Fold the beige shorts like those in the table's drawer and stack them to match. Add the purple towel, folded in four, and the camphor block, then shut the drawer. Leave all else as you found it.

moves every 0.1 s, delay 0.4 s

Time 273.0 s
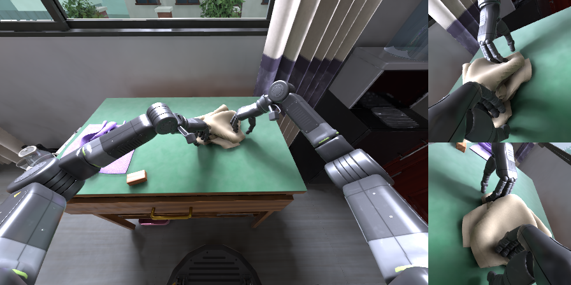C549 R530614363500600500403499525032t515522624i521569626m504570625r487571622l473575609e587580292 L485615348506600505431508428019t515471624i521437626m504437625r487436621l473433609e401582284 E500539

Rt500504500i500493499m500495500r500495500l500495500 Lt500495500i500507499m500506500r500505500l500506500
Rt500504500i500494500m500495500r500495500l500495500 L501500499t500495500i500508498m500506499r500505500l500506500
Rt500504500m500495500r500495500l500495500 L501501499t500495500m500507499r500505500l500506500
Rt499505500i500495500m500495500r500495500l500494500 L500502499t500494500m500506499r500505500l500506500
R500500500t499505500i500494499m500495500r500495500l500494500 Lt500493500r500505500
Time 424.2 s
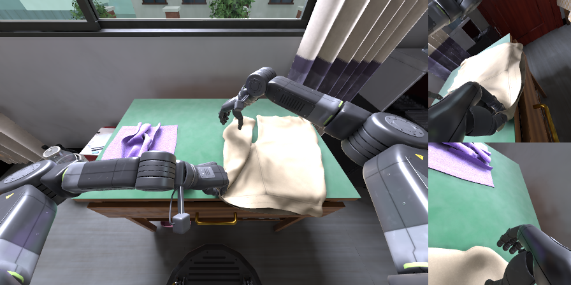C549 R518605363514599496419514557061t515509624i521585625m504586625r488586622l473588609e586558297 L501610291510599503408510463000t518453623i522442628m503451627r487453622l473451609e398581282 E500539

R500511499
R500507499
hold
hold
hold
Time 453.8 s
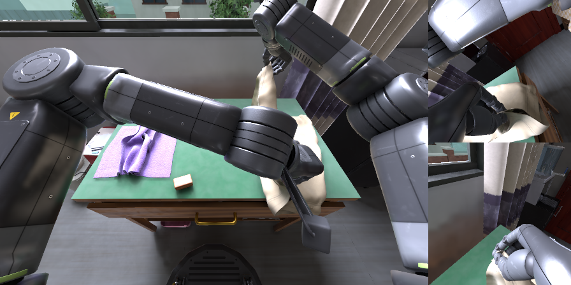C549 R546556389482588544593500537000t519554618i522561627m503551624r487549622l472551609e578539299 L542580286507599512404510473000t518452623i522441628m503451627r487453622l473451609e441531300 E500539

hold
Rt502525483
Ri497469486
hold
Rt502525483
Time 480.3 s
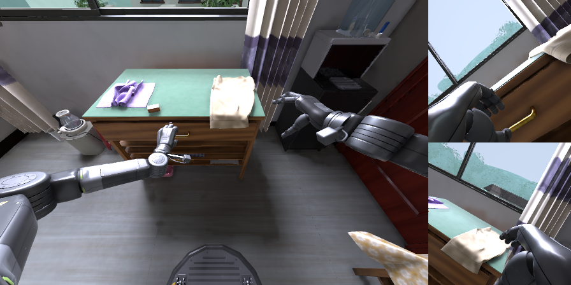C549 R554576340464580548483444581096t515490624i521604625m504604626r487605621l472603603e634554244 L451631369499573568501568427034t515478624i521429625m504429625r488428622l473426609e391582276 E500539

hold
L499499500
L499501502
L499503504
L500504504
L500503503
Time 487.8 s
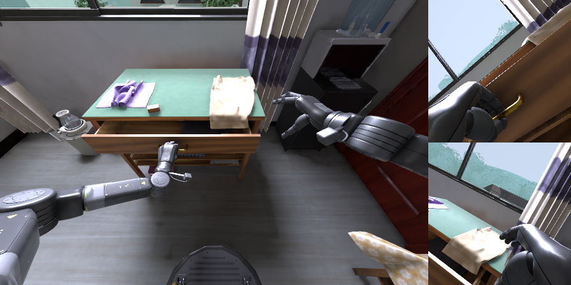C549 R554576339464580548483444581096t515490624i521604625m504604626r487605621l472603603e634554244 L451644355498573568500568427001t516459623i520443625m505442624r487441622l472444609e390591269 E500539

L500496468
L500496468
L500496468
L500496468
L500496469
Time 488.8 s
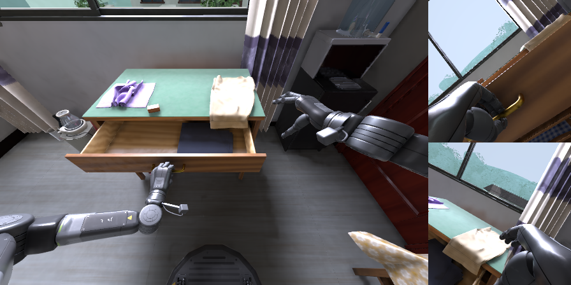C549 R554576340464580548483444581096t515490624i521604625m504604626r487605621l472603603e634554244 L451644326498573568500568427001t516459623i520443625m505442624r487441622l472444609e382594255 E500539

L500496468
L501496471
L501496475
L500496480
L500496485
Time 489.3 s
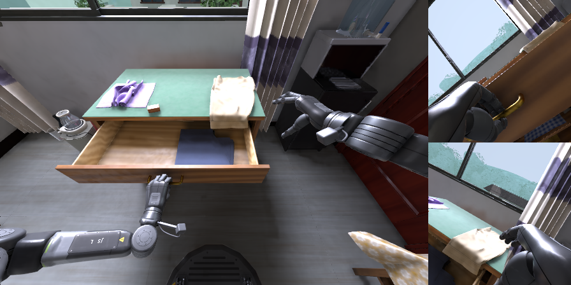C549 R554576340464580548483444581096t515490624i521604625m504604626r487605621l472603603e634554244 L451644312498573568500568427001t516459623i520443625m505442624r487441622l472444609e380596249 E500539

L501496490
hold
hold
hold
L500496497
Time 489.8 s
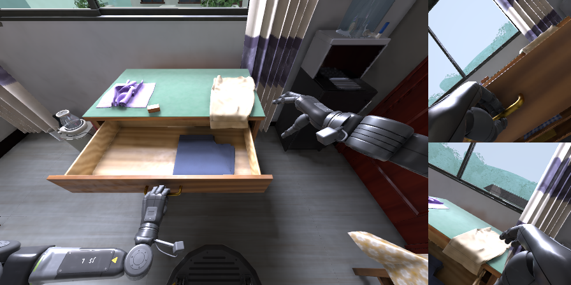C549 R554576340464580548483444581096t515490624i521604625m504604626r487605621l472603603e634554245 L452644301498573568500568427001t516459623i520443625m505443624r487441622l472444609e379597244 E500539

L500496495
L501496493
L501496491
L501496491
L501496491
L501496492
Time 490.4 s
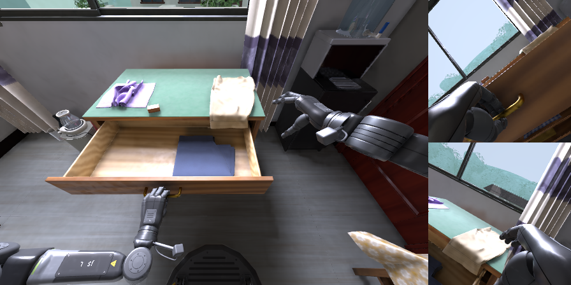C549 R554576340464580548483444581096t515490624i521604625m504604626r487605621l472603603e634554244 L452644299498573568500568427001t516459623i520443625m505442624r487441622l472444609e379597243 E500539

L501496492
L500496492
L500496491
L501496491
L501496493
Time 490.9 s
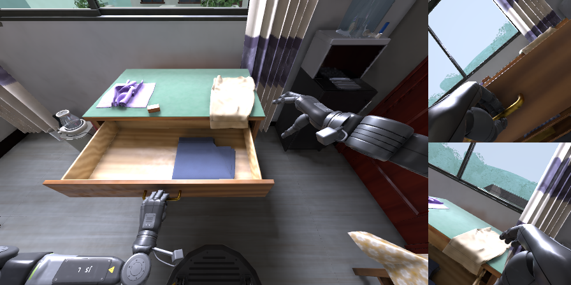C549 R554576340464580548483444581096t515490624i521604625m504604626r487605621l472603603e634554245 L452644296498573568500568427001t515459623i520443625m505442624r487441622l472444609e379597242 E500539

hold
hold
hold
L500499499500500500500
hold
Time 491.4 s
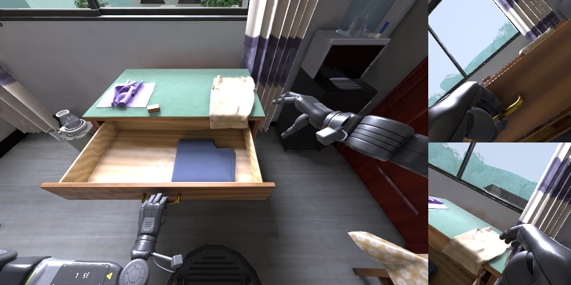C549 R554576340464580548483444581096t515490624i521604625m504604626r487605621l472603603e634554245 L452644294498573568500568427001t516459623i520443625m505442624r487441622l472444609e379598241 E500539

hold
hold
L500499499500500500500
hold
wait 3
Lt502481491i500511496m500505498r500503499l500501500
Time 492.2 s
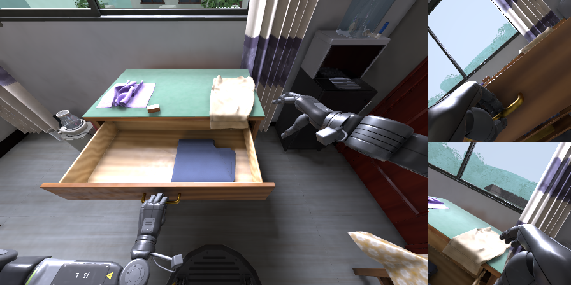C549 R554576340464580548483444581096t515490624i521604625m504604626r487605621l472603603e634554245 L452645294497574568499568426000t516458623i520444625m505443624r487441622l472444609e379598241 E500539

Lt500501500i500500501m500500501r500500501l500500501
Li500499500m500499500r500499500l500499500
Lt500501500i499499500m500498500r500498500l500498500
Lt500501500i500499499m500498499r500498499l500497500
Lt500502499i500498499m500498499r500497499l500497500
Lt500512500i500491499m500491499r500492500l501490500
L499499500t500517501i500483500m500485500r500489500l499484500
Li500487501m499488501
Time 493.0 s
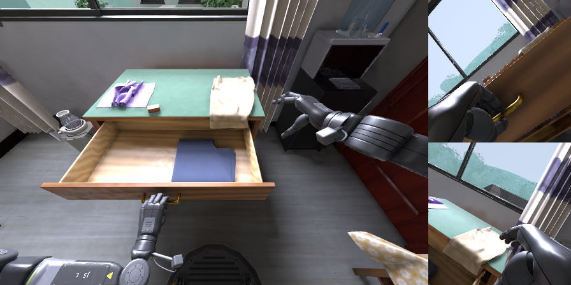C549 R554576340464580548483444581096t515490624i521604625m504604626r487605621l472603603e634554245 L452645294497574568499568426004t516460623i520441625m505441625r487439622l472442609e379598241 E500539

Li501495501m499495501l500492500
hold
Ll501500500
Li500501500
Lt500501500
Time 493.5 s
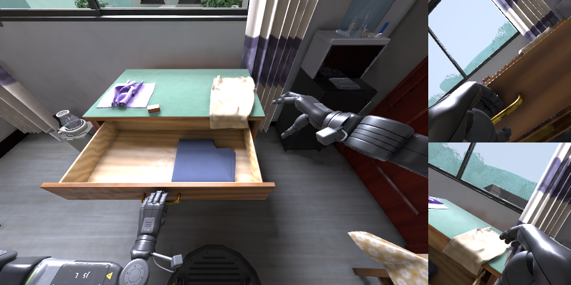C549 R554576340464580548483444581096t515490624i521604625m504604626r487605621l472603603e634554245 L452645294497574568499568426035t516476624i520426625m504427625r487428622l471426610e379598241 E500539

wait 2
L500489489501500497500t500502500i500498500m500498500r501498500l500498500
L500478479502500496500t500503500i500497500m500497500r501497500l500497500
L501472478505501496500t500504500i500496500m500496500r500496500l500496500
L503472485508503498500
L506476492513505498500
L507479497516507498500
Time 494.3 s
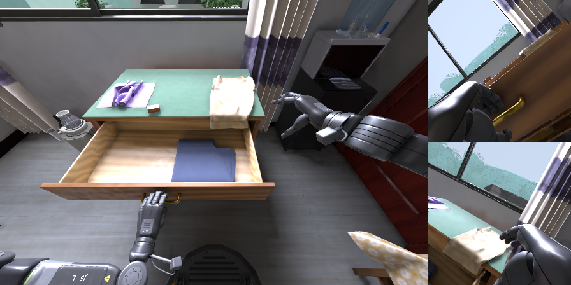C549 R554576340464580548483444581096t515490624i521604625m504604626r487605621l472603603e634554245 L452642291499573568501568427038t515479624i521427625m504426625r487426622l472424610e378598240 E500539

L507481500517507499500e499498503
L507479501517508499500t500503500i500497500m500498500r500497500l500497500e499496505
L508473504516509498500m500497500e497493506
L509467508515510498500m500498500e494488505
L510462515513511497500e493484508
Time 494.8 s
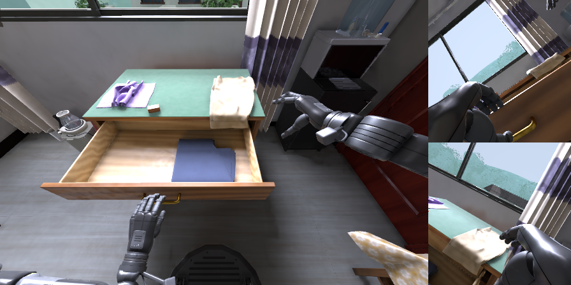C549 R554576340464580548483444581096t515490624i521604625m504604626r487605621l472603603e634554245 L454629286507559580499581441044t515483624i521423626m504423625r487423622l472421610e376596236 E500539

L511461522511511497500t500503500i500498500m500498500r500498500l500498500
L512467528506510499500t500508500i500493500m500492500r500493500l501495500
L513474534500509501500i500493500
L514480539496508502500m500495500
L514483544494507502500l500497499
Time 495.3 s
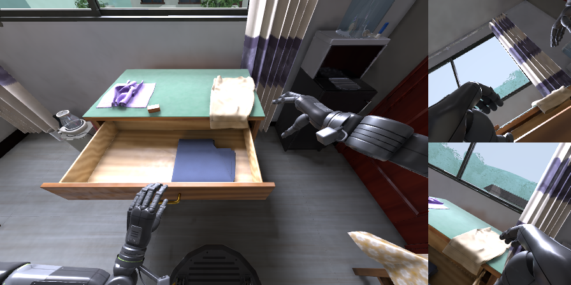C549 R554576340464580548483444581096t515490624i521604625m504604626r487605621l472603603e634554245 L460613291523536590494593464050t515485624i521421625m504421625r487420622l472418610e374591239 E500539

L515487547493507502500e504487524
L515490548493506502500t500502500i500498500m500498500r500498500l500497499e506489527
L516494547495505502500t500506500i500494500m500494500r500494500l500494498e510495528
L517499545496503502500e514501528
L517502543e518505529
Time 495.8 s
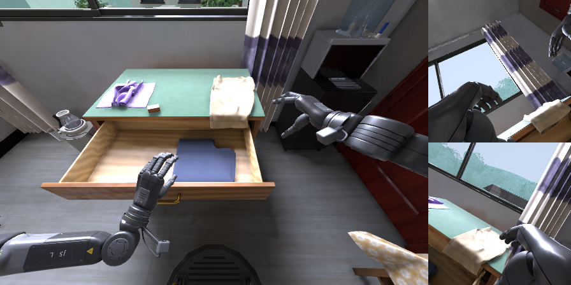C549 R554576340464580548483444581096t515490624i521604625m504604626r487605621l472603603e634554245 L467602310535539585487592463064t515493624i521414626m504413625r487413622l473412609e372584246 E500539

L518504542498500501500l500500501e521506529
L519507542498500501500e523508529
L519508541498500501500l500501500e525508527
L518511537l500499500e524508524
L515510531499499500500
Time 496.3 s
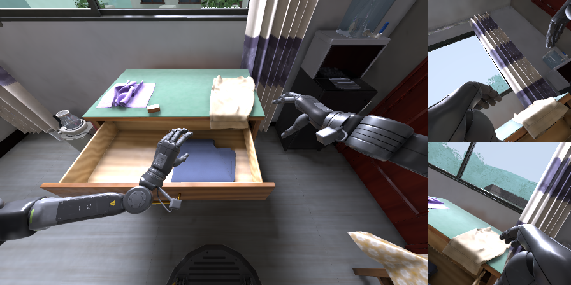C549 R554576340464580548483444581096t515490624i521604625m504604626r487605621l472603603e634554245 L475601333539546580482589458076t515499624i521408626m504408625r487408622l473406607e378581260 E500539

L511510523
L508507517
L504504508499500501500
L501501502
L499499499500500500500
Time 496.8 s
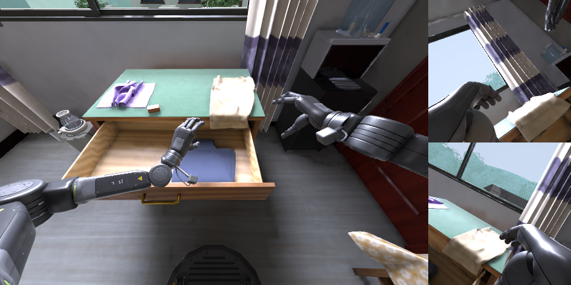C549 R554576340464580548483444581096t515490624i521604625m504604626r487605621l472603603e634554245 L484606351538549579481587455076t515499624i521408626m504408625r487407622l473406608e389585273 E500539

L499499499
hold
hold
L503503504t500504501i500495500m500495500r500495500l500496498
L507508510500499501500t500509500i500492500m500491500r500491500l500493497
